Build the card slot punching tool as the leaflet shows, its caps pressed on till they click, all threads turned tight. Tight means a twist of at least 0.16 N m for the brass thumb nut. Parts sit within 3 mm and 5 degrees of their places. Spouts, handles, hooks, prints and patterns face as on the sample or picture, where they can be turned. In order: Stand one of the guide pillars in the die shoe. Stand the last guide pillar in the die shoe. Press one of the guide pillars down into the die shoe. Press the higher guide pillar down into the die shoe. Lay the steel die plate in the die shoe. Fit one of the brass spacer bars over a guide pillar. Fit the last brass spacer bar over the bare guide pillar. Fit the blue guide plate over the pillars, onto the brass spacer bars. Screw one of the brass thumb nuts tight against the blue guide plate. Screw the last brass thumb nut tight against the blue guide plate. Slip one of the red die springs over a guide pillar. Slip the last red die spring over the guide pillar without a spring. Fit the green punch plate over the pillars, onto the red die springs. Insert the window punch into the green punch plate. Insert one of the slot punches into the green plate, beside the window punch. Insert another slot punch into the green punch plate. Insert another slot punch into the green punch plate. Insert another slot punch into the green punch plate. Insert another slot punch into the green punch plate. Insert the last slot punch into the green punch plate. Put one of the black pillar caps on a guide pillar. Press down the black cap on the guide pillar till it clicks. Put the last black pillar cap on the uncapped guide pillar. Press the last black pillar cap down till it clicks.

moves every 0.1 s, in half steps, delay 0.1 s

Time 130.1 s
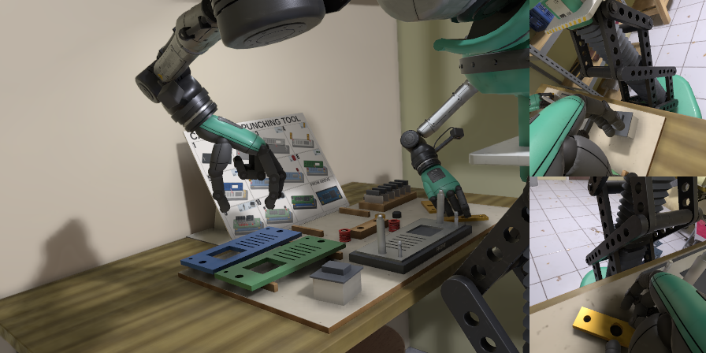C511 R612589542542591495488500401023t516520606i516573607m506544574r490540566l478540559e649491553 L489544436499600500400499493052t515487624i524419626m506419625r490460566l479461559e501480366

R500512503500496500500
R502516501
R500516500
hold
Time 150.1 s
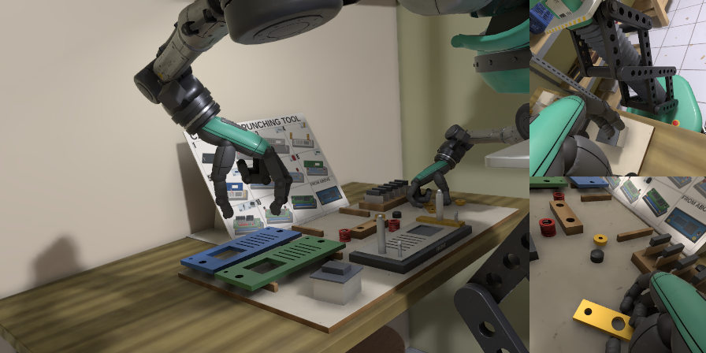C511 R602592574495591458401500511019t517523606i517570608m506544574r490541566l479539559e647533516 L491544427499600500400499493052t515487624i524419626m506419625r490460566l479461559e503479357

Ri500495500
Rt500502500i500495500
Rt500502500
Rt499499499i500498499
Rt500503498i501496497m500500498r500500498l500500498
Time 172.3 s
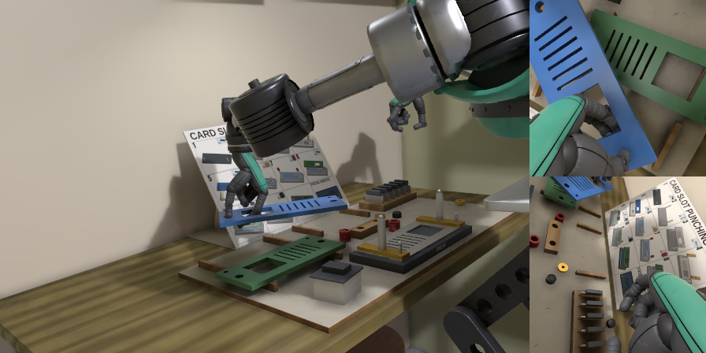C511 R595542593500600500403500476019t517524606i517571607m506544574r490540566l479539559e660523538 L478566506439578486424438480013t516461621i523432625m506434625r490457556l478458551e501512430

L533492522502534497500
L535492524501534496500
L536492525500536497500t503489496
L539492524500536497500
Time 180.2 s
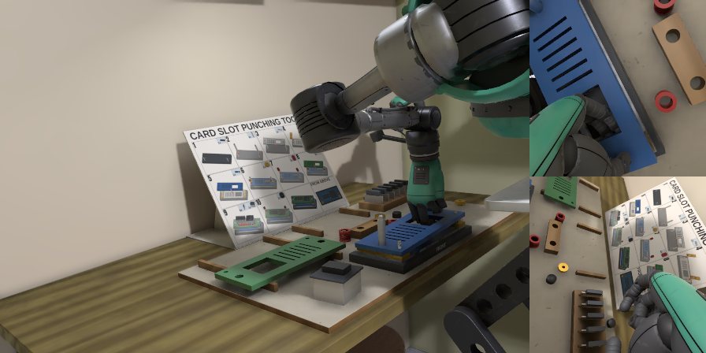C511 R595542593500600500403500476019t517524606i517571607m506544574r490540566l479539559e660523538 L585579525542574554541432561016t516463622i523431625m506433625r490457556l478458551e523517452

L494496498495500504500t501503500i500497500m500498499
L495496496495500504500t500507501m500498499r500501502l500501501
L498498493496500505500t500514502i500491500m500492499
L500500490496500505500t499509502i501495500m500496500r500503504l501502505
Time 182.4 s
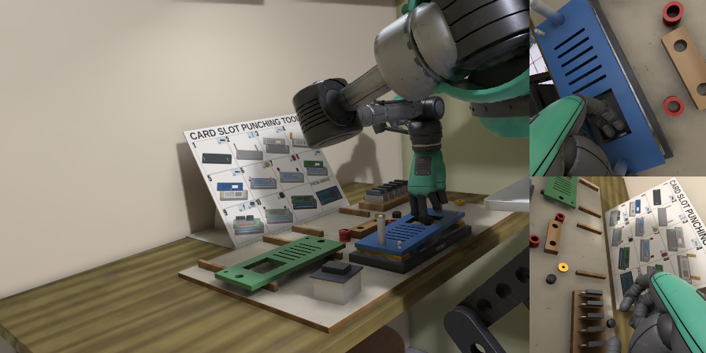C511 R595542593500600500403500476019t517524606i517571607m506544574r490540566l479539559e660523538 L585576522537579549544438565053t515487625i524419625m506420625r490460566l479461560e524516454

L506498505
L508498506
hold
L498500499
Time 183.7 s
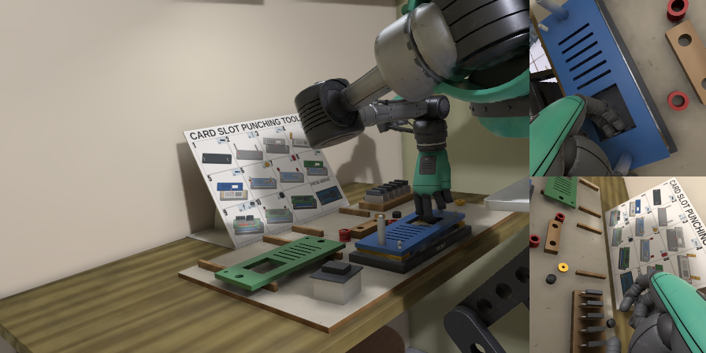C511 R595542593500600500403500476019t517524606i517571607m506544574r490540566l479539559e660523538 L587575521537579549544438565053t516487625i524419625m506419625r490460566l479461560e525516454

Lt499499500
hold
Lt498499500
hold
Lt498498499
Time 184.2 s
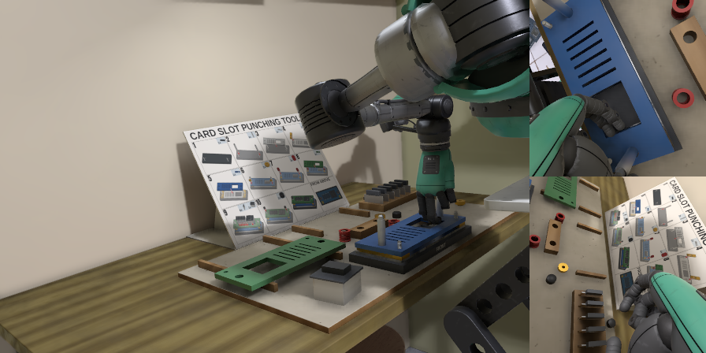C511 R595542593500600500403500476019t517524606i517571607m506544574r490540566l479539559e660523538 L589575520538579549544438565054t515488625i524419625m506419625r490460566l479461560e525516454

L501498498
L504498495
L506498492t499498500
L506500492
hold
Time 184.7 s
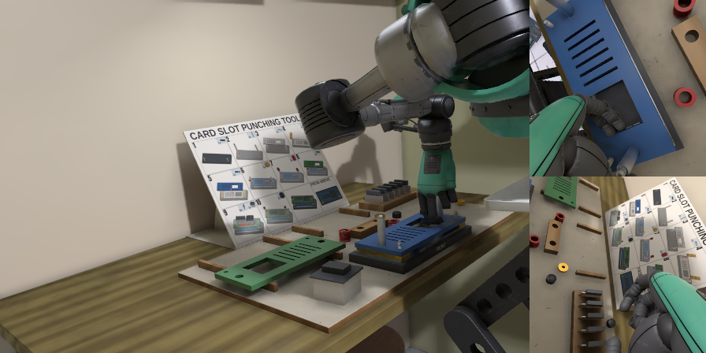C511 R595542593500600500403500476019t517524606i517571607m506544574r490540566l479539559e660523538 L589575519537579549544438565054t515488624i524419625m507419625r490460566l479461560e525516454

L501500498t500497500m499500500
L500500500
hold
L500500500t500497500
Lm499500500
Lt501496500
L499496502
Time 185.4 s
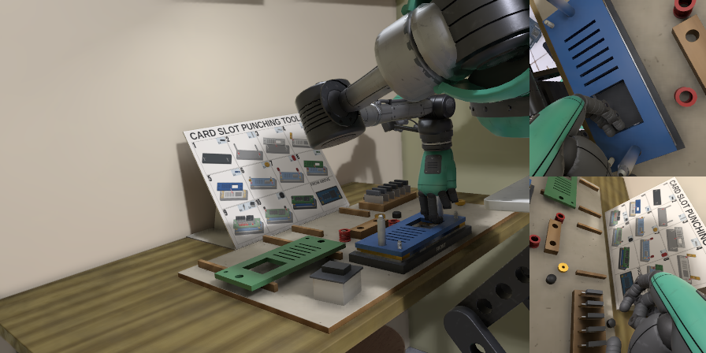C511 R595542593500600500403500476019t517524606i517571607m506544574r490540566l479539559e660523538 L589575519537579549545439565053t514487624i524419625m506419625r490460566l479461560e525516454

L500488507
L500476510500500500500t502497501
L501464506t501499501
L499462502t500502500
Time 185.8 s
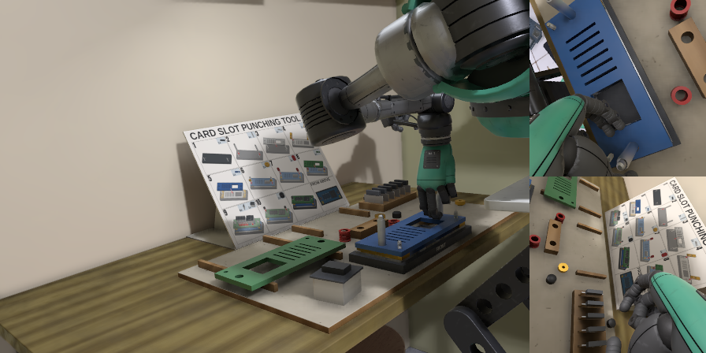C511 R595542593500600500403500476019t517524606i517571607m506544574r490540566l479539559e660523538 L589571521537579549545439565050t515484625i524419625m506419625r490460566l479461560e525515455

L498470499
L500480500
Lt500501500
Lt500501500
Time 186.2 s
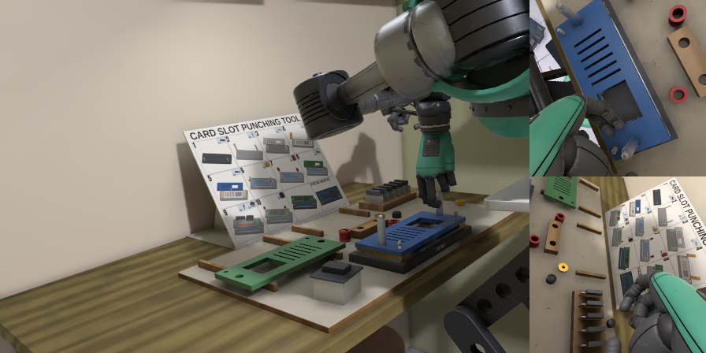C511 R595542593500600500403500476019t517524606i517571607m506544574r490540566l479539559e660523538 L589566520537579549545439565052t515486624i524419625m506419625r490460566l479461560e525512456

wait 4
Rt501498504i499504506m500500504
Rt501489514i500514515m499505523
Rt502476518i501527517m498522542
Rt498469512i504527510m499554544
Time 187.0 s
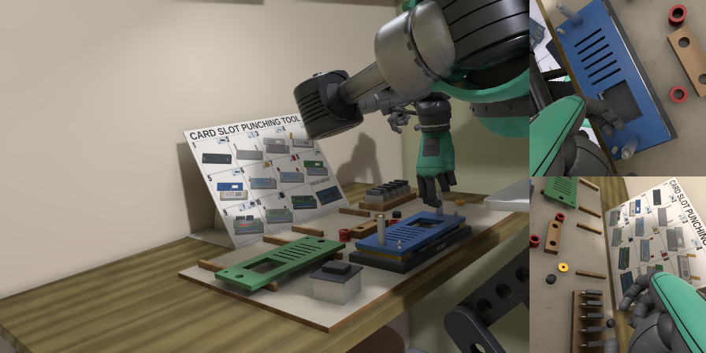C511 R595542593500600500403500476025t518520612i516577615m507543582r490540566l479539559e660523538 L589566520538579549545439565053t515487624i524419625m506419625r490460566l479461560e525512456

Rt498476503i506518501m498553526
Rt497488498i506507498m503539507
Rt499495499m502517500
hold
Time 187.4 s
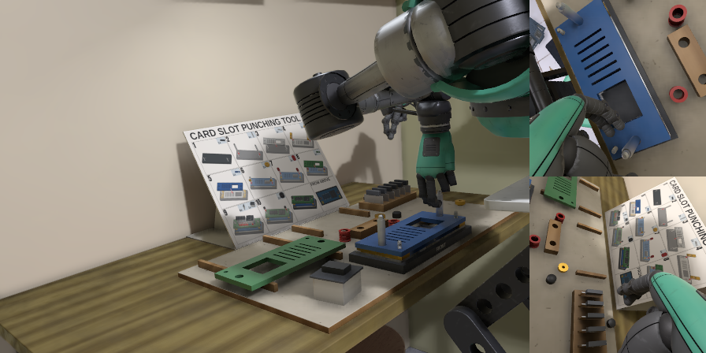C511 R595542593500600500403500476096t516489623i522603625m504599626r490540566l479539559e660523538 L589566520538579549545439565053t515487624i524419625m506419625r490460566l479461560e525512456

hold
hold
R495506494500494500500t500505502i500501500m500499500 L492498491499494502500
R488514486500488500500t500512502i500496500m500493500 L482494481496486502500
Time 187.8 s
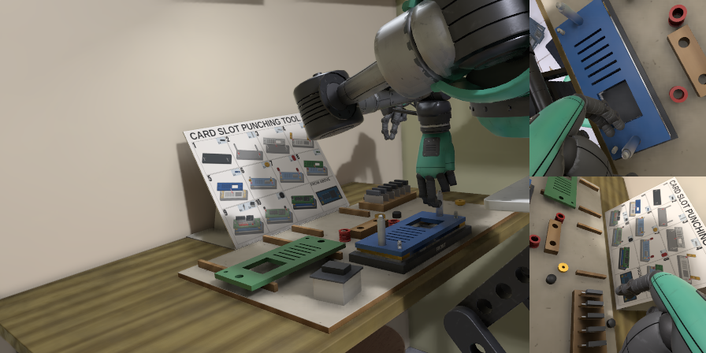C511 R595542593500600500403500476096t515488623i523602626m506606626r490540566l479539559e660523538 L589566520537579549545439565053t515487624i524419625m506419625r490460566l479461560e525512456

R480524477500482500500t500516502i500491500m500488500 L467490470495478504500
R474532468500474500500t500512500i500490499m500489499 L456488459492470504500
R470538463500470500500i501491500m500489500 L449486454492466504500
R467540460500468500500i501490500m500488500 L448486453489464504500
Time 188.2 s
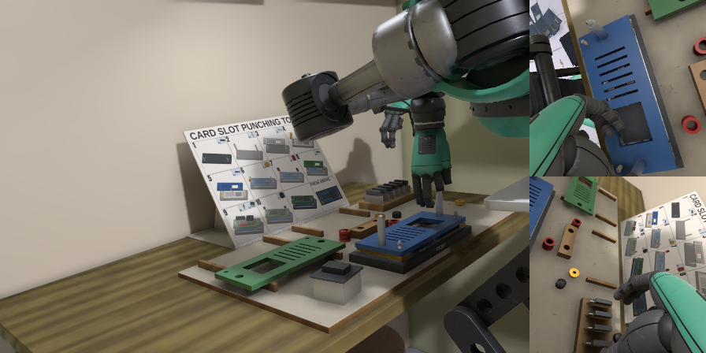C511 R590548588500600500408500461073t515504627i523591625m506594625r490540566l479539559e658525537 L581564513526582551533443575053t515487624i524419625m506419625r490460566l479461560e520512452

R467540460500466500500t499502498i500488500m500488500 L448488453489464504500
R467542460500466500500t500508500i500490500m500488500 L448488453489462504500
R467542460500466500500t500512500i500489500m500488500 L448486453489462502500e460478467
R467542460500466500500t500511500i500495500m500490500 L446486452489464502500e458468466
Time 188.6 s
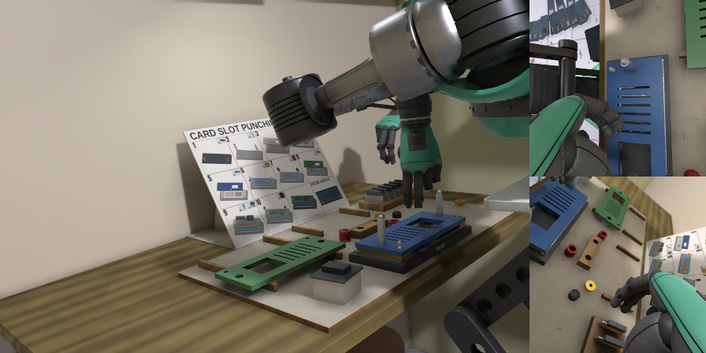C511 R583557580500600500420500439054t515509625i524578626m506579625r490540566l479539559e653528536 L569561503510586550512449585053t515487624i524419625m506419625r490460566l479461560e512513445

R467540460500466500500t500510500i500494500m500495500 L445486454489464502500e462480461
R467540460500468500500t500501500 L446488455487464500500
R467542460497468500500t500506499i499493499m500496499r500500499l500500499 L446488455488464499500
R467540460499466502500t500503500i500499500m500499500r500500501l500499500 L448486453488464499500
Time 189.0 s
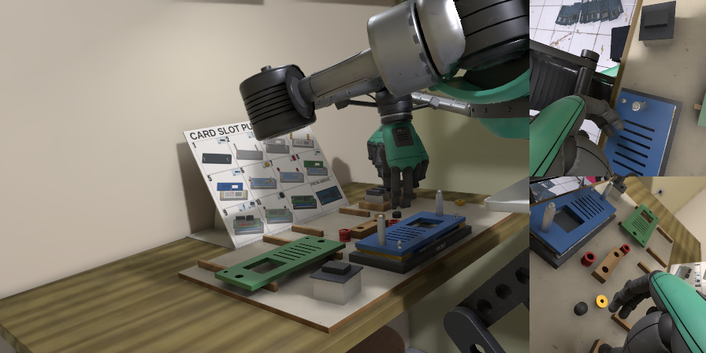C511 R576566571500600500438500422038t515518625i524571626m506572625r490540566l479539559e646531535 L557559493497590543489457589053t515487624i524419625m506419625r490460566l479461560e504509437

R467542460500466500500t500504499i500499499m500498499r501500500 L445486454488462499500
R469542462500466500500t501509498i500497499m500496499r500500498l500500498 L445488454490462497500
R469538464500470500500t500501500i500501500m500501500r499500500l500501500 L446488455490464497500
R472534467500472500500r500500501l500500501 L446488455488464496500
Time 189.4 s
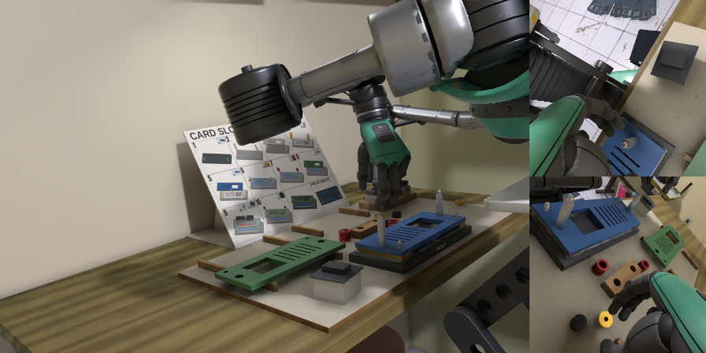C511 R569575563500600500459500409026t516526623i523567625m506568624r490540565l479539558e639532534 L545556483488593535464464586053t515487624i524419625m506419625r490460566l479461560e498508425

R479524474500480500500i500503501r500500501 L444486455489464494500
R486514485500486500500 L444486455491464496500
R495506494 L445486454491464496500e485484434
R500502497 L445488454490464493500e489482432
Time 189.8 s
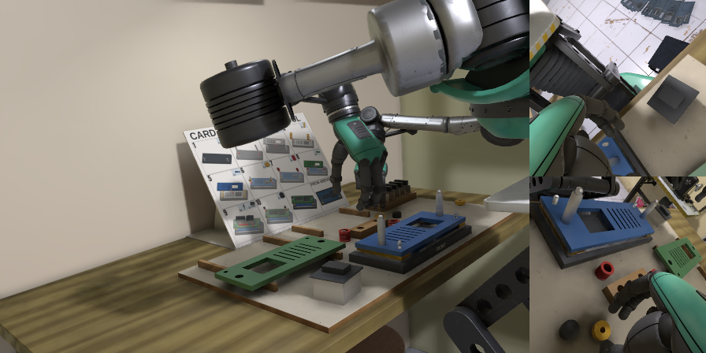C511 R565580559500600500472500404032t515523624i523571626m506571625r490540566l478539560e632533532 L531553472484596522438472574053t515487624i524419625m506419625r490460566l479461560e493506407

L445488454490462493500
L444488455490462493500
L444488455493464492500
L444488455493464492500
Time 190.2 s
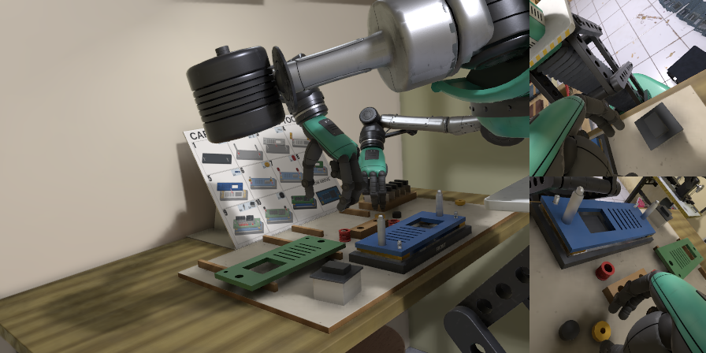C511 R565580558500600500472500404032t515523624i523571626m506571625r490540566l478539560e633533532 L521551463484598513421480558053t515487624i524419625m506419625r490460566l479461560e492503396

L445486454493464492500
L443486452494464491500
L442488454494464491500
L442488454494464491500
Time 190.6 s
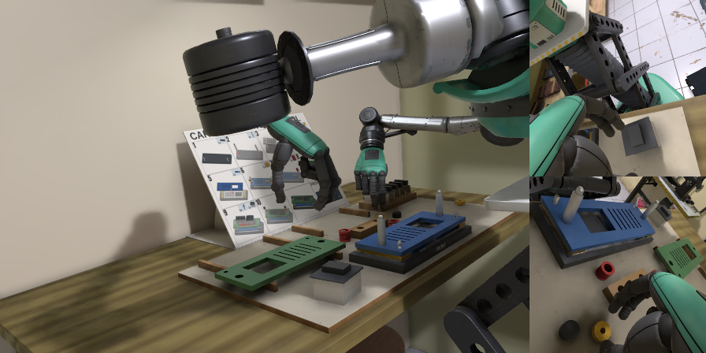C511 R565580558500600500472500404032t515523624i523571626m506571625r490540566l478539560e633533532 L507548451489599505406488532053t515487624i524419625m506419625r490460566l479461560e494499378

L442488454497464490500
L443488452497462490500
L445488454497464490500
L448488459499468492500
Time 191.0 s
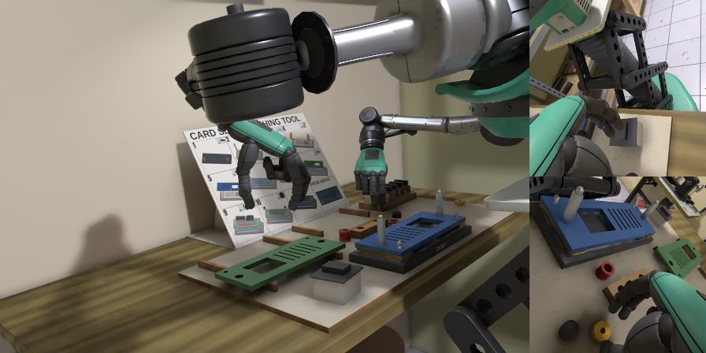C511 R565580559500600500472500404032t515523624i523571626m506571625r490540566l478539560e633533532 L497546442495600501401495509053t515487624i524419625m506419625r490460566l479461560e496497370

L461490468500476493500
L476494479499484494500
L487498490
hold
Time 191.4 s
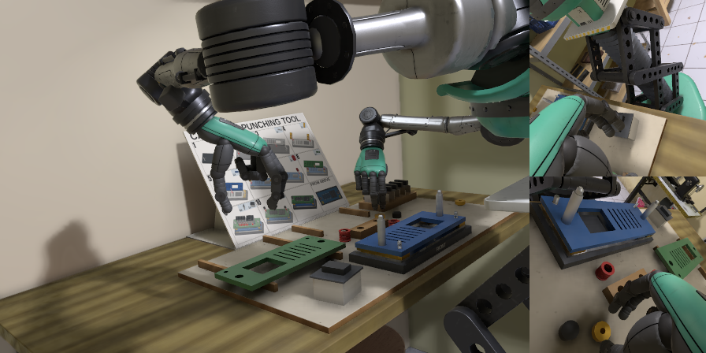C511 R565580558500600500472500404032t515523624i523571626m506571625r490540566l478539560e633533532 L490544436501600500400501493053t515487624i524419625m506419625r490460566l479461560e499494364

hold
hold
hold
R500516500
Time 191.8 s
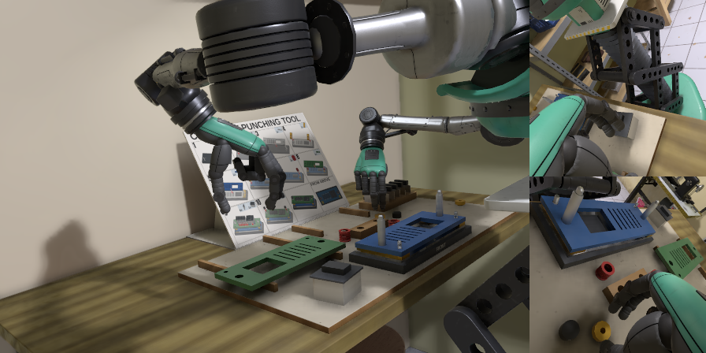C511 R565580559500600500472500404032t515523624i523571626m506571625r490540566l478539560e633533532 L489544436500600500400500493053t515487624i524419625m506419625r490460566l479461560e499494364

R500530500
R501536498
R500530500
R500518500
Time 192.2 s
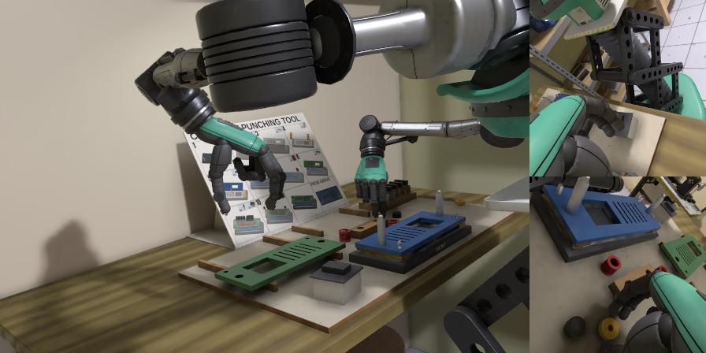C511 R565586558500600499472499404032t515523624i523571626m506571625r490540566l478539560e632534532 L489544436500600500400500493053t515487624i524419625m506419625r490460566l479461560e499494364

hold
hold
Rt500503501i500496500m500498501
Rt500508500i500491499m500493500
Rt500510500i500494500m500489500
